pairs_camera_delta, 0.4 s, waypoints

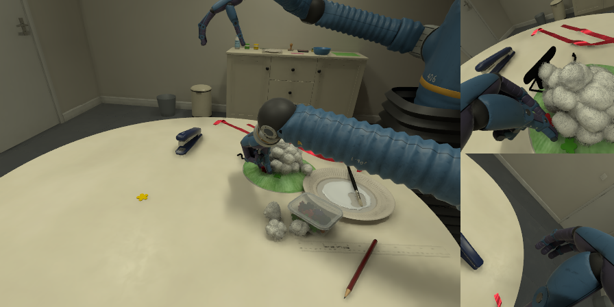R -24 -383 894, -2 88 48, -99 -9 14, 116, tips 15 -27 139, 23 111 142, 6 111 142, -11 111 137. L 100 40 749, 22 76 62, 59 40 -70, 6, tips 16 -26 144, 15 -61 143, 6 -34 81, -9 -32 70. Camera 433, 2 -88 -48

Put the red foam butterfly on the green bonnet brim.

R: position x=+0 y=+0 z=+0 rotation rx=-0.1 ry=+0.0 rz=+0.1 | L: position x=-3 y=-2 z=+3 rotation rx=+1.6 ry=+0.9 rz=-1.6 grip=+2 thumb thumb_x=-1 thumb_y=+4 thumb_z=-1 index index_x=+0 index_y=+0 index_z=+0 middle middle_x=+0 middle_y=-1 middle_z=+1 ring ring_x=+0 ring_y=+0 ring_z=+0
